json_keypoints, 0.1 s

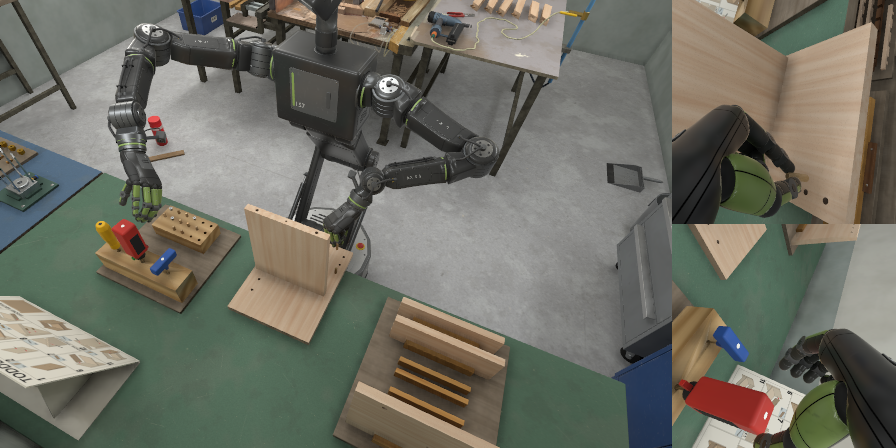R 660 -207 1066, 67 -15 -73, 14 99 -8, 68, tips 15 5 125, 21 88 125, 4 88 125, -13 89 121, -28 90 109. L 401 232 883, 20 18 -96, -70 71 -1, 0, tips 15 -36 124, 16 -55 126, 7 -44 67, -10 -41 59, -21 -40 54. Base. Camera 1030 462 1778, -60 -23 -77, -41 91 6
{"right": {"points": [579.5, -189.2, 1153.2, 653.6, -250.5, 1069.0, 665.5, -163.7, 1062.1], "thumb": [15.0, 5.3, 124.7], "index": [21.4, 88.0, 125.5], "middle": [3.9, 88.4, 125.5], "ring": [-12.5, 88.8, 121.3], "little": [-27.9, 90.3, 108.9]}, "left": {"points": [377.6, 209.9, 998.6, 394.1, 239.0, 882.9, 408.2, 224.8, 883.1], "thumb": [15.3, -36.4, 124.3], "index": [16.1, -55.3, 125.9], "middle": [6.9, -44.3, 67.2], "ring": [-9.7, -41.3, 59.3], "little": [-21.4, -40.1, 53.9]}, "base": [0.0, 0.0, 0.000]}

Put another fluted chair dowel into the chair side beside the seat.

{"right": {"points": [579.3, -188.8, 1153.4, 653.3, -250.1, 1069.3, 665.2, -163.4, 1062.3], "thumb": [15.7, 4.6, 124.8], "index": [21.4, 87.9, 125.5], "middle": [3.9, 88.7, 125.5], "ring": [-12.5, 88.9, 121.3], "little": [-28.0, 91.0, 108.9]}, "left": {"points": [371.9, 233.3, 980.1, 387.9, 262.5, 864.4, 402.0, 248.3, 864.5], "thumb": [16.1, -40.9, 123.1], "index": [16.6, -50.7, 124.4], "middle": [6.9, -44.3, 67.5], "ring": [-9.8, -41.7, 59.0], "little": [-21.0, -40.6, 53.4]}, "base": [0.0, -0.2, 0.000]}
